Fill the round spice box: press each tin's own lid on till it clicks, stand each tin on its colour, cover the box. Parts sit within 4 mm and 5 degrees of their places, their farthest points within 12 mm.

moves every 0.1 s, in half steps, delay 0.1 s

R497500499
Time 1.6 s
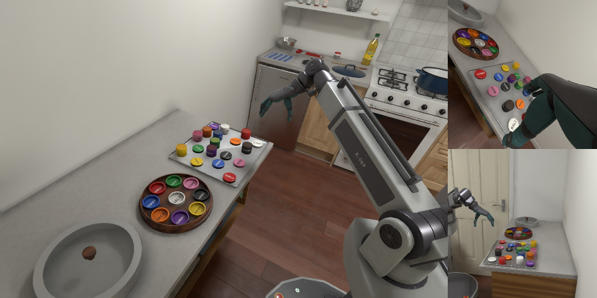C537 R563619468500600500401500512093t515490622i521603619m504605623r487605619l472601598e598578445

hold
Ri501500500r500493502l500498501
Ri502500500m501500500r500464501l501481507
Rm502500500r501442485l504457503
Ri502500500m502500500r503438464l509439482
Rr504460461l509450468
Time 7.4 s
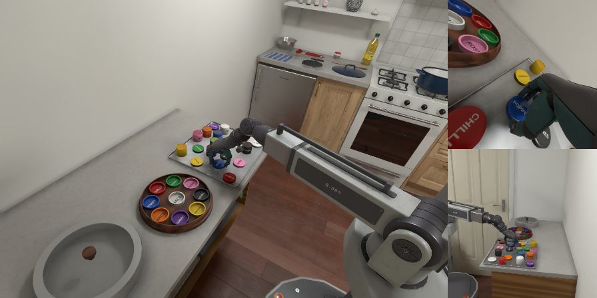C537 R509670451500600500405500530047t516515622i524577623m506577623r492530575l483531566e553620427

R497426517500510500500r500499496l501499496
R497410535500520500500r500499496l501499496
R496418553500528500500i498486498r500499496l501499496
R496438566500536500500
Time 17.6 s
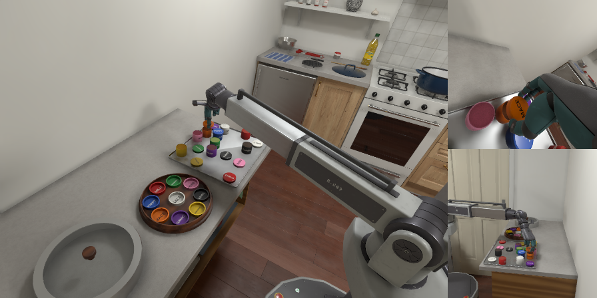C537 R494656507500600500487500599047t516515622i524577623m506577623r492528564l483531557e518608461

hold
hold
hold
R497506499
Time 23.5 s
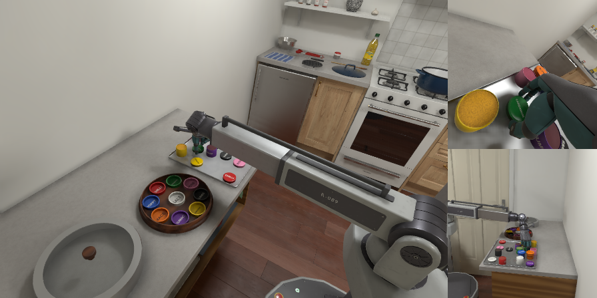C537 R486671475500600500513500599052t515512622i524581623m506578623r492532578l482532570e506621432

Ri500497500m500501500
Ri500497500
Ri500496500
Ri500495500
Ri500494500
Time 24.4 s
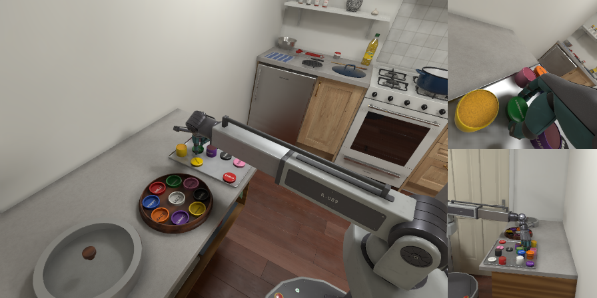C537 R486671475500600500513500599048t515513622i524577623m506576623r492531577l482532569e506621432

R498490501t502524495i498483498m500487497r500499496l502499496
R498472501r500499496l502500496
R504450503500494500500t502524494i498483497r500499496l501499496
R513432505500484500500t502525494r500499496l501499496
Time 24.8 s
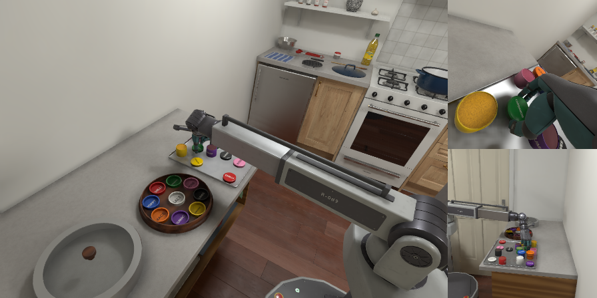C537 R486667475500600500512500599047t515513622i524576623m506575623r492530573l484531563e506616432

R521434508500474500500r500499496l500499496
R527448511500468500500r500499496
R528470513500464500500r500499496
R528482513500462500500r500499496l500501499
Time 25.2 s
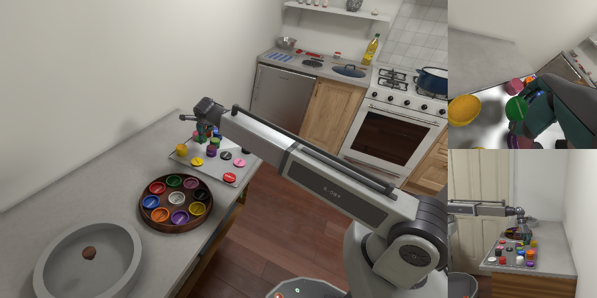C537 R490655477500600500493500600047t515513623i524575623m506575623r492529568l484530559e517607434

R529492515500462500500
R531498514500464500500
R530500512500464500500r500500497l500501499
R530500512500464500500
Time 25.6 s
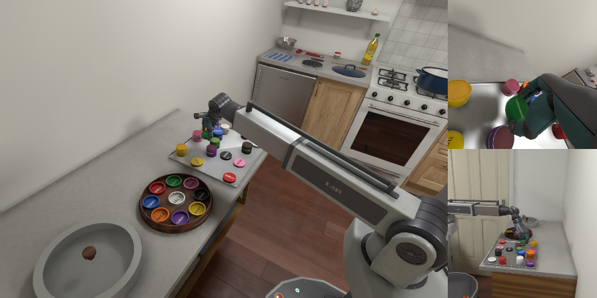C537 R497654480501600500467500594047t515513623i524575623m506575623r492528566l483531558e529606439

R528502513500464500500
R528504513500464500500
R522508509500472500500
R513512505500482500500
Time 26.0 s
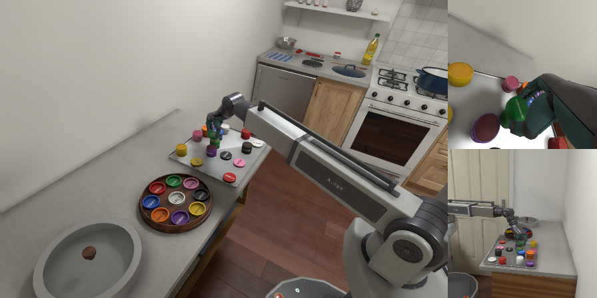C537 R503654483501600501443500582047t515513623i524575623m506575623r492528564l483531556e539607444

R505514502
R500510500498498501500
hold
R498502501500500500500
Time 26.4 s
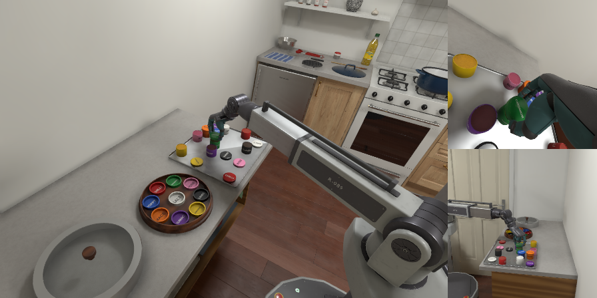C537 R504657484500600500439500579047t515513623i524575623m506575623r492528564l483531556e540608445

hold
hold
hold
R500506500
R500514500
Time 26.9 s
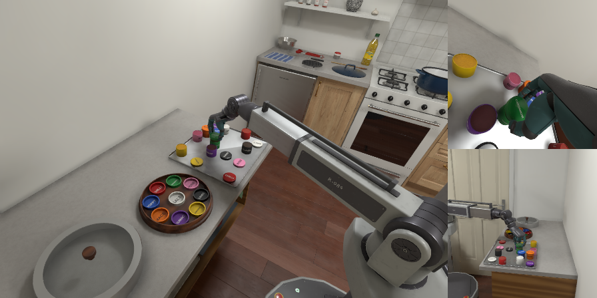C537 R504657484500600500439500579047t515513623i524575623m506575623r492528564l483531556e540609445

R498518501
R498518501
R498518501
R500518500
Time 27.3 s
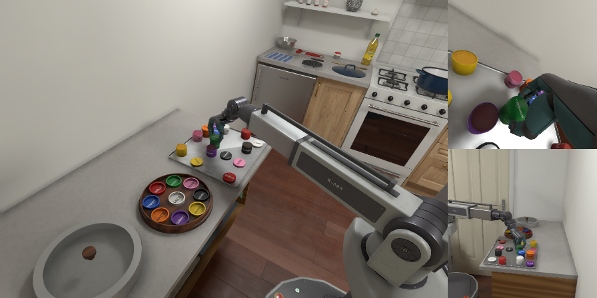C537 R504661484500600500439500579047t515513623i524575623m506575623r492528564l483531556e540612445

hold
hold
R497500499
hold
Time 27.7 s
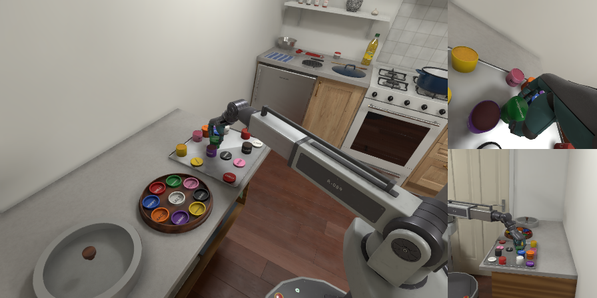C537 R504662484500600500439500579047t515513623i524575623m506575623r492528564l483531556e540613445

Rt501520496i499488499m500492498r500501499
Rt500507499i500496499m500497499r500500499
Rt500499500i500501500m500501500r500499500
Rr500499500
Rt500499500
Rt500499500i499500500m500501500
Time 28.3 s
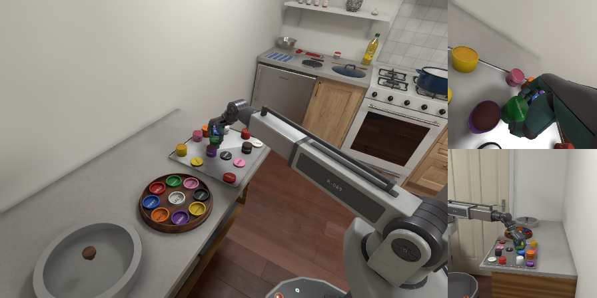C537 R504662484500600500439500579051t515511623i524578623m506577623r493527564l483531556e540613445

Rt500497500i500502500m500503500
Rt500494499i500509500m500509500r500500503l500500502
Rt500493499i500510500m500509500r499502507l500500508
Rt500498499i500507500l500499508
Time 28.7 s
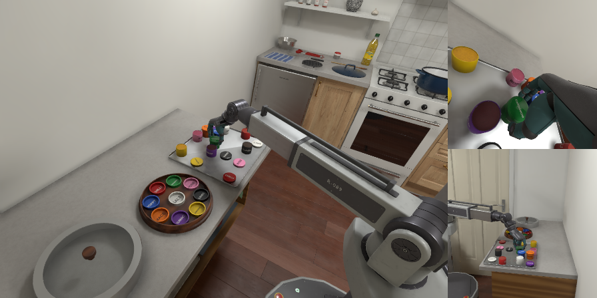C537 R504662484500600500439500579060t515507622i524582623m506582623r493527566l483531557e540613445

R499498498t500502500r499501506l500500506
R501486497r500501503l500500505
R503472492500504500500r500501503l500500504
R516468477500514500500r500501503l500500504
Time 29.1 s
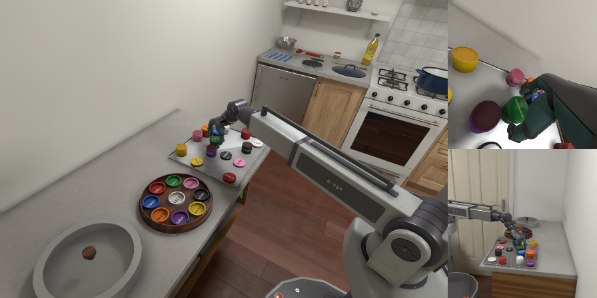C537 R505661484500600500439500579064t515507622i524587623m506587623r492529573l482531565e541611444

R528472460500522500500r499501503l500501502
R539482446500528500500l500501502
R543494442500532500500r500501502l500501502
R540504444499532498500r500501501l500501502
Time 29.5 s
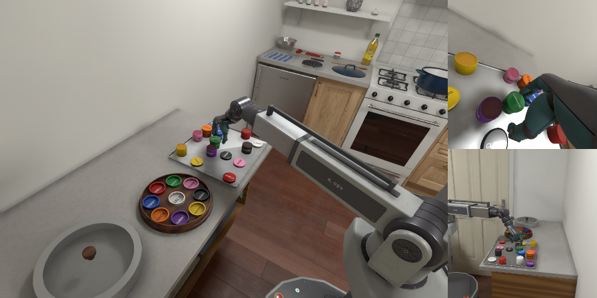C537 R511656475500600500453500588064t515508622i524587623m506587623r491531577l482531568e545608432

R532508452499528498500l500501502
R520512468499518498500
R510514484499508498500
R502512495
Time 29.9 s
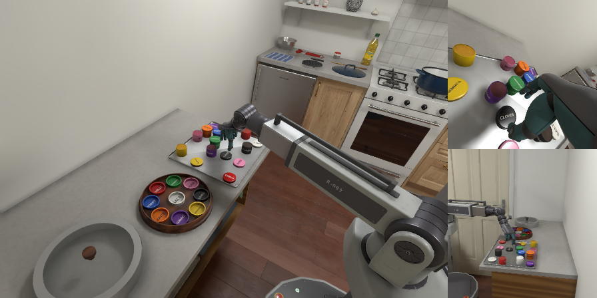C537 R517657467500600500469500595064t515508622i524587623m506587623r491532578l482532570e547609423

R499506498500502500500
R498502501
hold
hold
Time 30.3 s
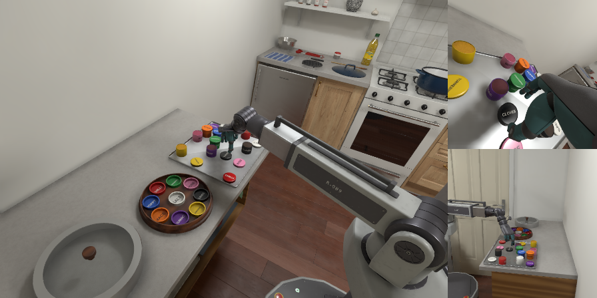C537 R518659466500600500470500595064t515508622i524587623m506587623r491532578l482532570e547610423

hold
R499516498
R499534498
R498550501
R498554501
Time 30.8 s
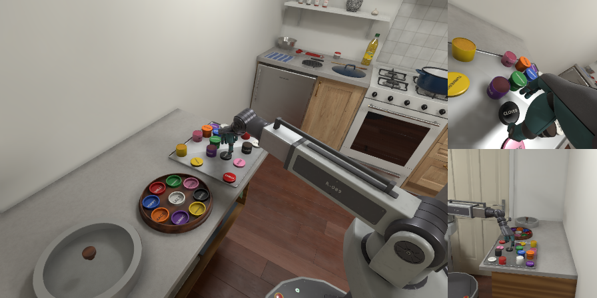C537 R518663466500600500470500595064t515508622i524587623m506587623r491532578l482532570e547615423

R498542501
R499528498
hold
hold
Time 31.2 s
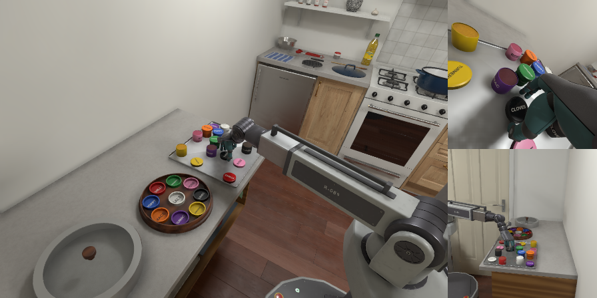C537 R518671466500600500470500595064t515508622i524587623m506587623r491532578l482532570e547621423

R498500501
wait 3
Rt500504500i500498500m500497500
Rt500505500i500497500m500495500
Ri500497500m500495500
Rt500503500i500497500m500495500
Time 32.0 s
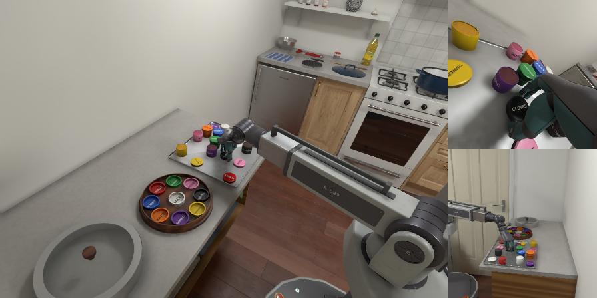C537 R518671466500600500470500595058t515511622i524585623m506584623r491532578l482532570e547621423

Ri500497500m500495500
Rt500502500i500497500m500495500
Rt500502500m500495500
Rt500498500i500497500m500501500
Rm500501500
Ri500497500
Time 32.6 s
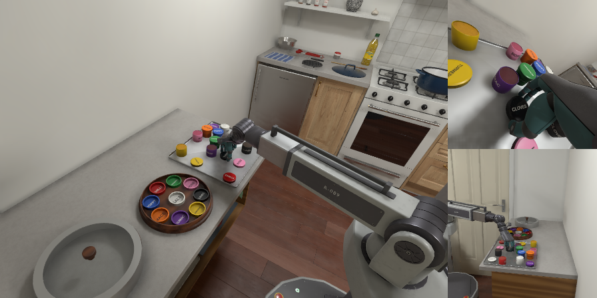C537 R518671466500600500470500595053t515511622i524579623m506580623r491532578l482532570e547621423

Ri500497500
Ri500497500
Ri500495500
Ri500496500
Rt500510499i499495499m500495499r500499498l501500500
Rt501521497i499491499m500490498r500499496l501499497
Rt502528494i499487498m500487497l502499496
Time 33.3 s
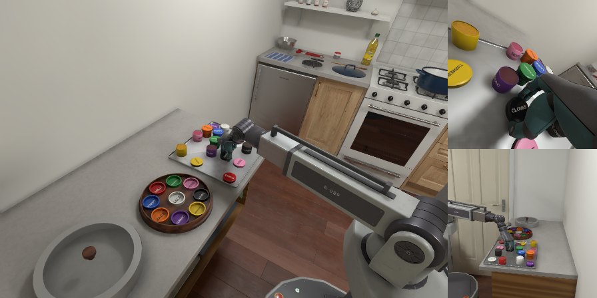C537 R518671466500600500470500595050t515512622i524576623m506577623r491531578l482532570e547621423

Rt502525494r500499496
R498490501t502526494i498484498m500488497r500499496l502500496
R500468500r500499496l501500496
R509444505r500499496
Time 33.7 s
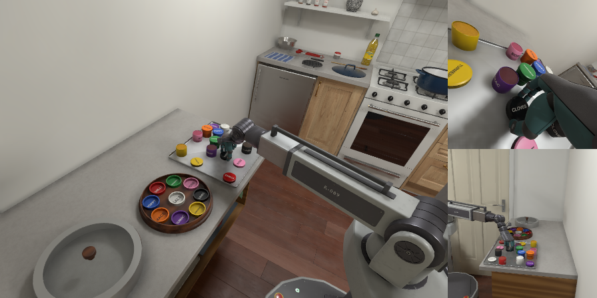C537 R518670466500600500470500595047t515514622i524576623m507577623r492530574l483531565e547618423

R524426513r500499496l501499496
R545430525r500499496l501500496
R568452536
R580476544m499488497r500499496l500500498
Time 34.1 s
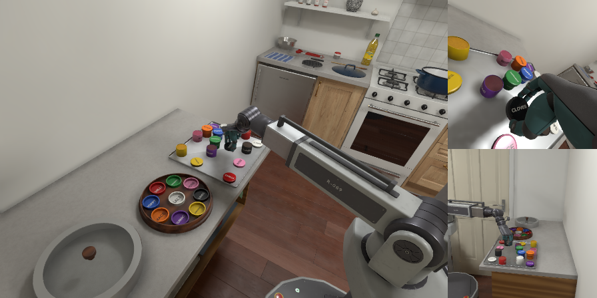C537 R525656470500600500470500595047t515514622i524576623m507576623r492529569l484530560e555607427

R586494546t503526493r500500496l500500498
R568504536
R542512522
R518514509t503525494r500500497
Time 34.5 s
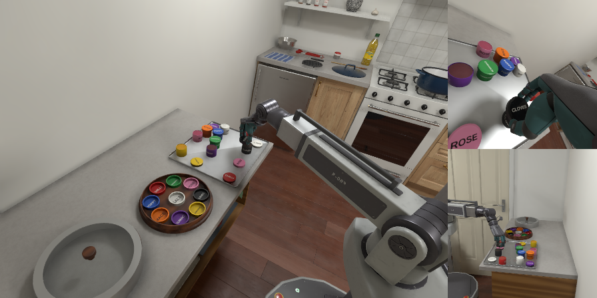C537 R541655478500600500470500595047t515515622i524576623m506576623r492529566l483531557e567607433

R505512502501500497500
hold
R496502500
hold
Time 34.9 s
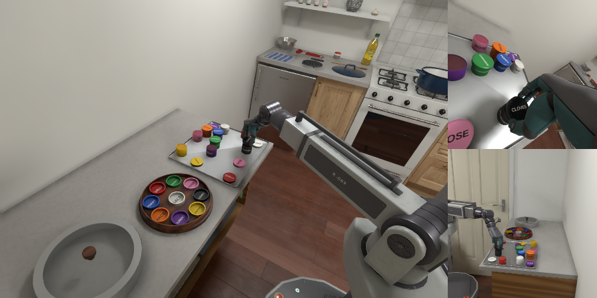C537 R542657479501600500470500595047t516514622i524576623m506576623r492528565l483531556e568609433

hold
hold
R497508499t501525494i498484497
R497514499
R498518501
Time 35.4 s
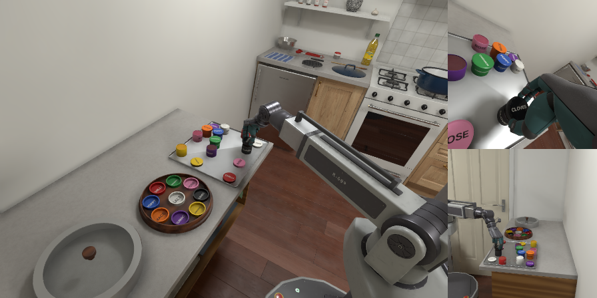C537 R542658479501600500470500595047t516514622i524576623m506576623r492528565l483531556e567610433

R498520501
R497520499
R497516499
hold
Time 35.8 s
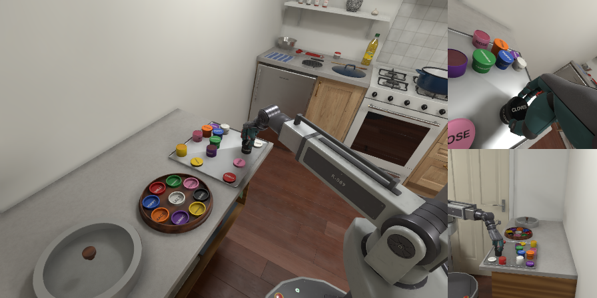C537 R542662479501600500470500595047t516514622i524576623m506576623r492528565l483531556e567613433

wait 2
Rt500519496i499488499m500491498
Rt500507499i500496499m500497499r500500499
Rt500499500i500501500m500501500r500500499
Rr499500500
R497502499t500499500i500501500m500501500r499500500
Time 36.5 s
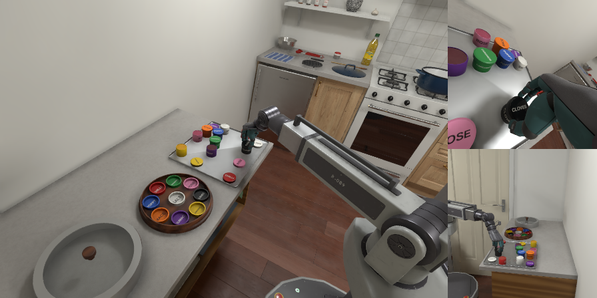C537 R542662479501600500470500595050t516513622i524578623m506578623r492528565l483531556e567613433

Rt500499500r500500499
Rt500497500i500502500m500503500r500500499
Rt500494499i500508500m500507500r500500503l500500503
Rt500494499i500509500m500509500r500501506l500500508
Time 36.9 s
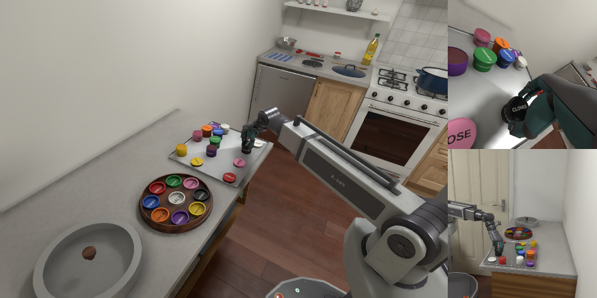C537 R542662479501600500470500595056t516510622i524581623m506581623r492528566l483531557e567613433

Rt500497500m500506500l500500506
R499498498t499500500i500502500l499501509
R497482493t500502500r500501503
R491466482m501500500r500501503
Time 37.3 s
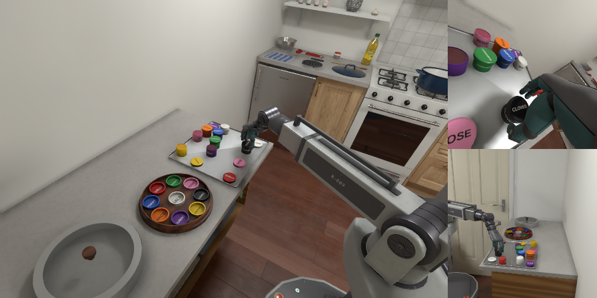C537 R542661479501600500470500595065t515507622i524587623m506587623r492530572l482531566e567612432

R479466450t500501500r499501503l500501505
R468476422r499501503l501501502
R460490406r499501503l501501502
R462502410l501501502
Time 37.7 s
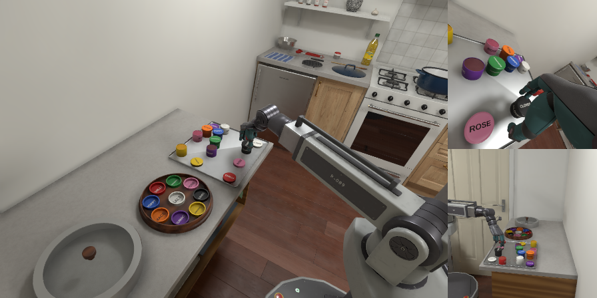C537 R537656465501600501470500595064t515508622i524587623m507587623r491531577l482532569e564608420

R471510434
R484514461
R492512484
R496508495
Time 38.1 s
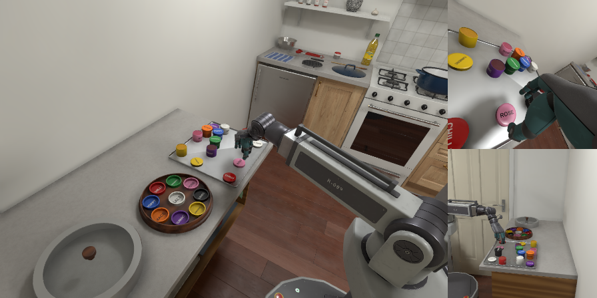C537 R533658455501600501470500595064t515508622i524587623m507587623r491531578l482532570e561610411

R498504501
R498502501
hold
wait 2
R498518501
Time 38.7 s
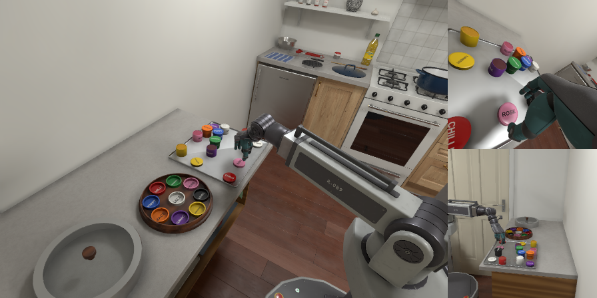C537 R533659455501600500470500595064t515508622i524587623m507587623r491531578l482532570e561610411

R498534501
R498548501
R500554500
R498544501
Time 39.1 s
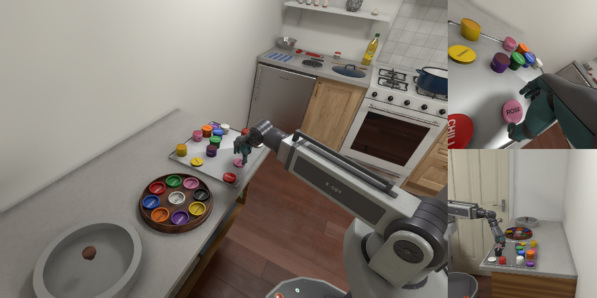C537 R533668455501600500470500595064t515508622i524587623m507587623r491531578l482532570e561618411

R497526499
R497512499
hold
hold
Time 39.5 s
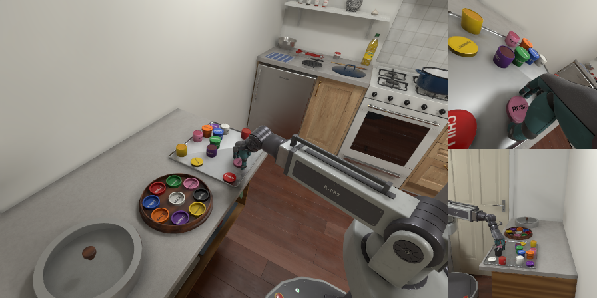C537 R533671455501600500470500595064t515508622i524587623m507587623r491531578l482532570e561621411

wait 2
Rt500502500i500499500m500498500
Rt500505500i500496500m500495500
Ri500496500
Ri500496500m500495500
Rt500502500i500496500m500495500
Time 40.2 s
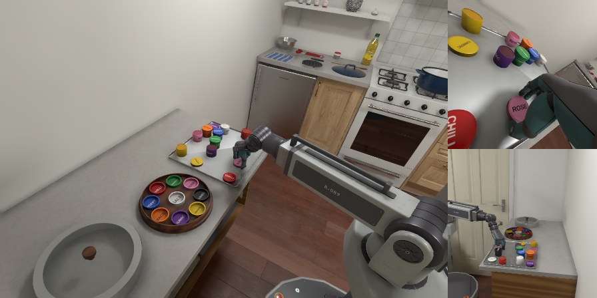C537 R533671455501600500470500595053t515513622i524582623m507581623r491531578l482532570e561620411

Rt500502500i500496500m500495500
Rt500502500i500496500m500495500
Rt500498500i500496500m500501500
Ri500495500m500501500
Ri500495500
R498500501t500511499i499497500m500494499r500499498l501500499
Rt501521496i499494499m499490498r500499496l501499497
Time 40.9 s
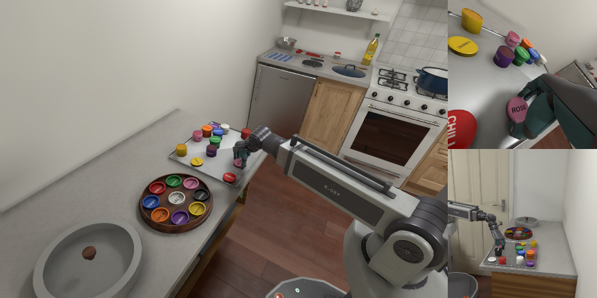C537 R533671455501600500470500595051t515511622i524576623m507579623r491531578l482532570e561620411

R498496501t502528494i499490499m499486497l502499496
R496480502t502525494i499488498r500499496l502499496
R493460503500498500500t502524494i498486498m500486496r500499496l502500496
R476444516500494500500r500499496l501499496
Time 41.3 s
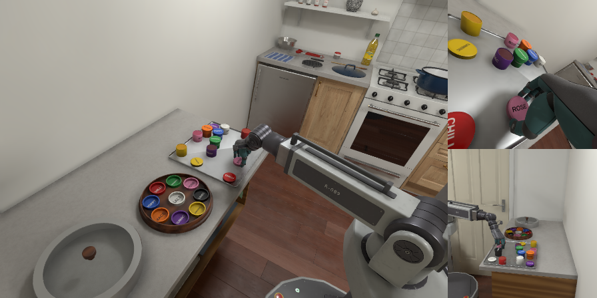C537 R532667456501600500469500595047t515515622i524577623m506577623r491530574l483531565e561617412

R458438533500492500500r500499496l501499496
R438446551500488500500m500487497r500499496l501500496
R421460562500486500500r500499496l501500497
R413474570500484500500r500499496l501500498
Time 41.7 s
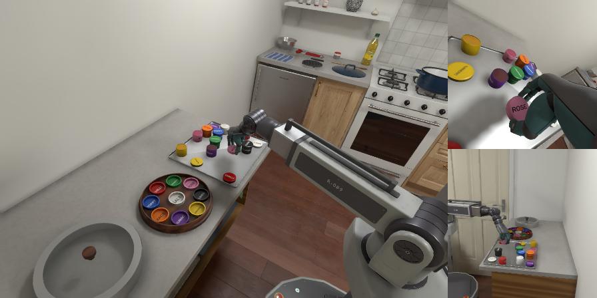C537 R521656465501600500462500592047t515515622i524577623m506577623r491529570l484530560e551608422

R410486571501482502500r500499496l500500498
R411494573501482502500
R410500571501482502500t501524494r500500496l500501499
R410502571501482502500
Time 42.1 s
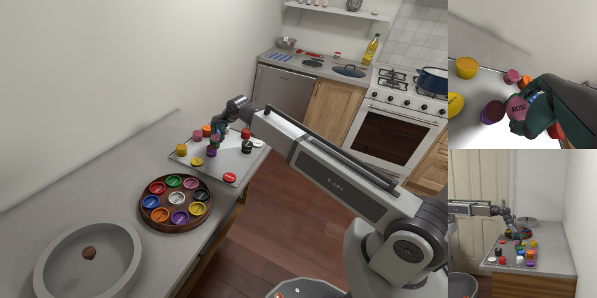C537 R502654480501600500450501587047t515515622i524577623m506577623r492528567l483530558e536606439

R412504570501482502500
R418506565501484502500
R431508555503486501500r500500497l501500500
R454510535
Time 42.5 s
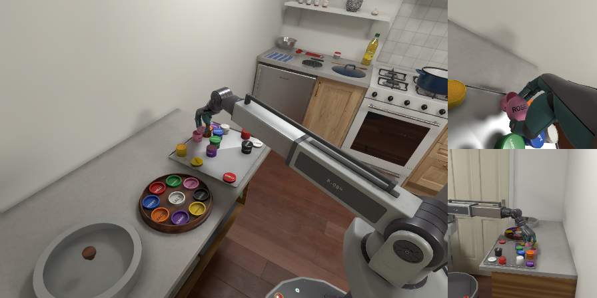C537 R485655493501600500441500580047t515515622i524577623m506577623r492528565l483531557e522606455

R477514517501496502500
R492512506
R496508502
hold
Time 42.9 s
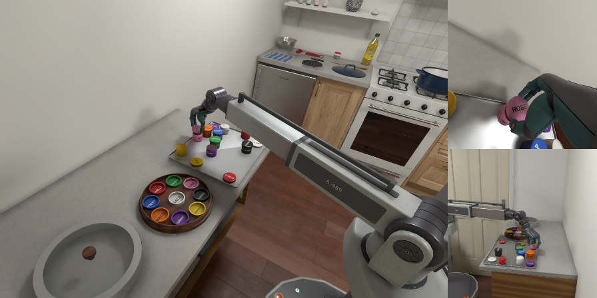C537 R482657496500600500439500579047t515515622i524577623m506577623r492528565l483531556e520609458

R499500498
hold
hold
R499506498
R499514498
